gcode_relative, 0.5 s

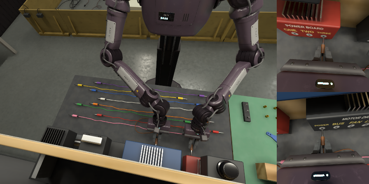R 568 -4 905, 57 0 -82, 0 -100 0, 13. L 568 178 906, 57 0 -82, 0 -100 0, 13. Base. Camera 702 -17 1731, -43 -15 -89, -18 98 -7

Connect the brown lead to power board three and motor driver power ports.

T1 G91 G1 X25.0 Y-0.1 Z0.4 A0.0 B0.0 C0.0 S0.3
T2 G91 G1 X25.6 Y-0.3 Z0.9 A0.0 B0.0 C0.0 S0.4
